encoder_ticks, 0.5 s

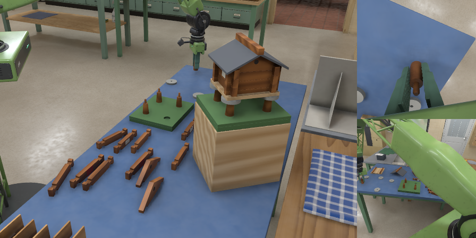R joints -18 62 87 0 31 18, 925 274 28, 0 0 -100, 0 100 0, 21. Torso joints 782. Base. Camera 475 -1345 676, 19 85 -49, 98 -21 2
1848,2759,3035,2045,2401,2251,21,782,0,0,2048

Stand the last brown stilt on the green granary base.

1896,2696,3190,2045,2308,2204,11,782,0,0,2048
